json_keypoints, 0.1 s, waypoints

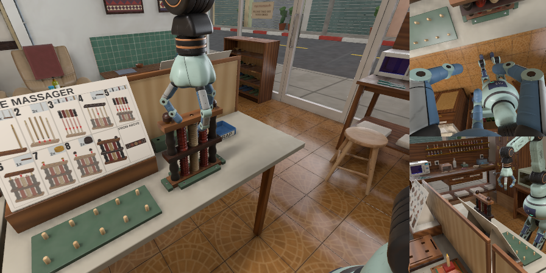R 398 84 1135, 0 0 -100, -68 -73 0, 60, tips 0 -38 140, 32 19 139, -33 19 139. Base. Camera 31 322 1360, 69 -50 -53, -59 -80 -2
{"arm": {"points": [398.2, 84.3, 1254.6, 425.5, 113.7, 1134.6, 371.4, 55.1, 1134.5], "thumb": [0.0, -38.0, 139.6], "index": [32.5, 18.9, 139.4], "middle": [-32.9, 19.2, 139.4]}, "base": [0.0, 0.0, 0.000]}

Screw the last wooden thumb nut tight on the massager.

{"arm": {"points": [391.8, 84.7, 1254.6, 418.5, 113.7, 1134.5, 364.0, 55.8, 1134.7], "thumb": [0.0, -38.1, 139.8], "index": [32.6, 18.8, 139.4], "middle": [-33.1, 19.4, 139.8]}, "base": [0.3, 0.0, 0.000]}
